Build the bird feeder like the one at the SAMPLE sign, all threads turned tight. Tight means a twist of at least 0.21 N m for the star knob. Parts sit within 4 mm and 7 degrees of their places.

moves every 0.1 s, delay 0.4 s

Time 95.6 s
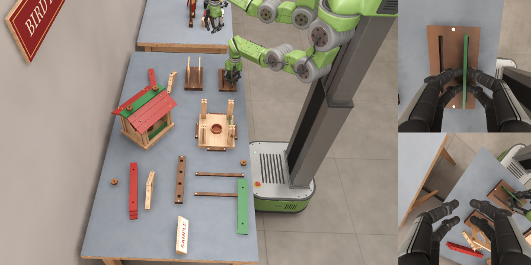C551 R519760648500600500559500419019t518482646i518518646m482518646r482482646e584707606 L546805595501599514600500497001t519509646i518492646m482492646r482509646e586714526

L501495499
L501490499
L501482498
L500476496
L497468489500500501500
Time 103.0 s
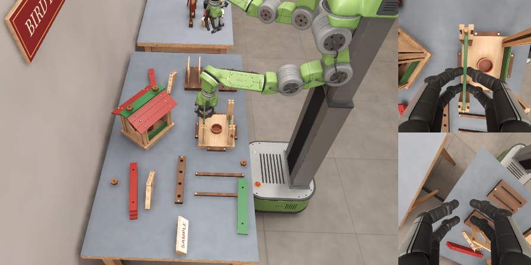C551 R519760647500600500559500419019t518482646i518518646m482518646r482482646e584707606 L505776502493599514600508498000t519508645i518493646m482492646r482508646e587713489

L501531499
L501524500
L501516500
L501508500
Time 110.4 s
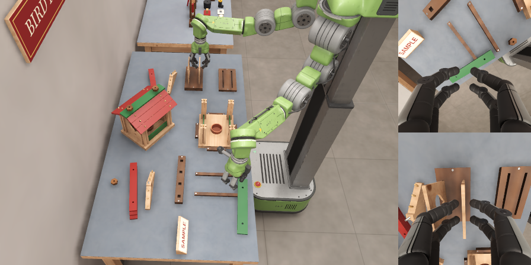C551 R501784599500600500600500497019t518483646i518517646m482518646r482483646e577714591 L533763406500600500567500575019t518518646i518482646m482482647r482518646e586706462

Rt500504500i500496500m500495500r500504500
Rt500504500i500496500m500495500r500505500
Rt500499500i500495500m500500499r500505500
Rt500504498i500494497m500493496r500506497
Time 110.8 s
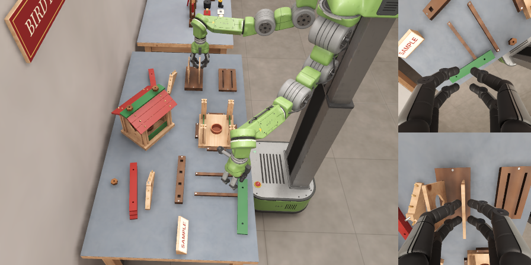C551 R501784599500600500600500497009t518488646i518513646m482512647r482487646e577714591 L532763406500600500567500575019t518518646i518482646m482482647r482518646e586706462

Rt500513494i500482491m500480490r500518491
Rt500521489i500473483m500470483r500528483
Rt500521488i500471482m500469481r500530481
Rm500470482
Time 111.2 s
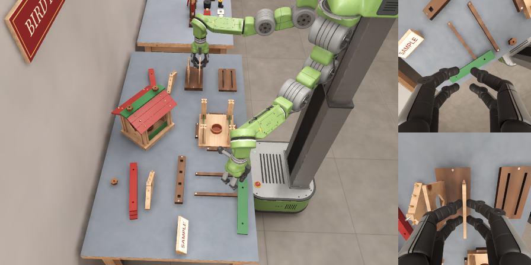C551 R501784599500600500600500497003t518490647i518509647m482510647r482490647e577714591 L533763406500600500567500575019t518518646i518482646m482482647r482518646e586706462

hold
Rr500529482
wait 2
R501495501
R501490501
R501484500
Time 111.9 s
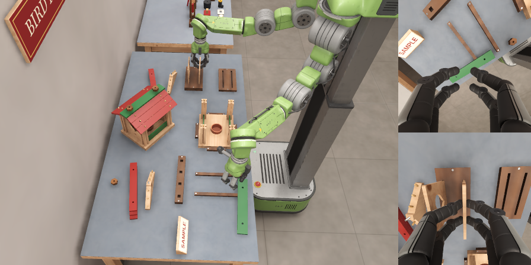C551 R501784599500600500600500497000t518492646i518508646m482507646r482492646e577714591 L533763406500600500567500575019t518518646i518482646m482482647r482518646e586706462

R502479498500499500500
R505474490500494501500
R508470480500489502500
R513469467499481503500 L502499501
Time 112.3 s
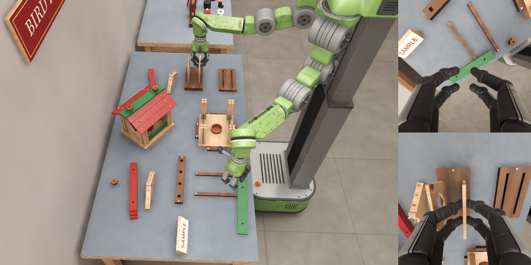C551 R501781599500600500600500497000t518492646i518508646m482507646r482492646e578713591 L532763406500600500567500575019t518518646i518482646m482482647r482518646e586706462

R516469455499472505500
R519471448498465506500
R520472446496461506500
R519474445494457506500
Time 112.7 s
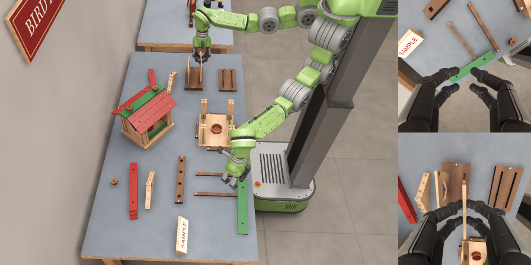C551 R503769593497600500600503509000t518492645i518508646m482507646r482492646e581710589 L532763406500600500567500575019t518518646i518482646m482482647r482518646e586706462

R519475445493456505500
R519476444493456504500
R518478444493459503500
R518483448493465502500
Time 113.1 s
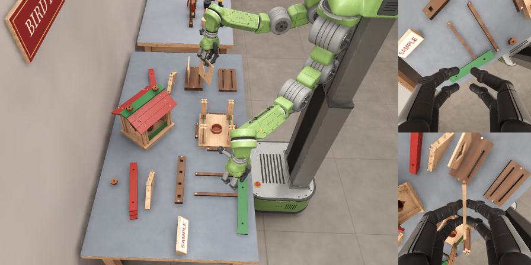C551 R510757570489599493580513559000t518492645i518508646m482507646r482492646e591707585 L533763406500600500567500575019t518518646i518482646m482482647r482518646e586706462

R516489453493471501500
R512498465495480500500
R509506477497488500500
R505510489498494500500
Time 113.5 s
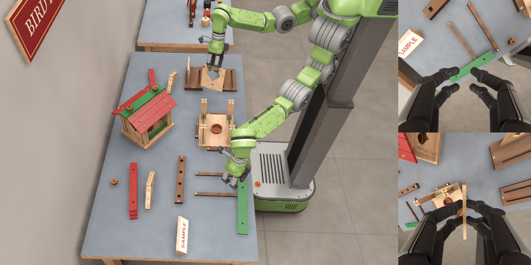C551 R517747545493597478530523593000t518492645i518508646m482507646r482492646e594703581 L533763406500600500567500575019t518518646i518482646m482482647r482518646e586706462

R502509497
R501505500
hold
L501499501
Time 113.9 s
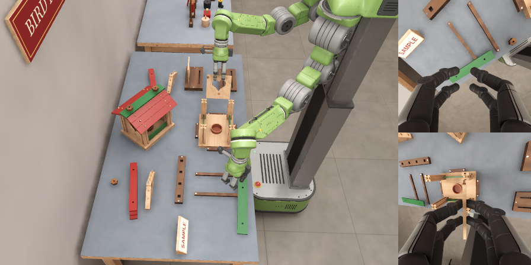C551 R522747531499596472504528596000t518492645i518508646m482507646r482492646e592703578 L533763406500600500567500575019t518518646i518482646m482482647r482518646e586706462

Rm500471483
hold
hold
hold
hold
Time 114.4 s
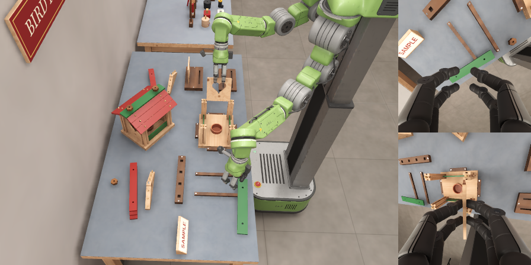C551 R522749530499596471504529596000t518492645i518508646m482507646r482492646e592704578 L533763406500600500567500575019t518518646i518482646m482482647r482518646e586706462

R501500502
R501501502500499501500
R501502502e499506500 Le499499500
R501502502e498508500 Le499498500
R500502502499499500500e498506500 Le500498500
R500502502
R501503503500499500500
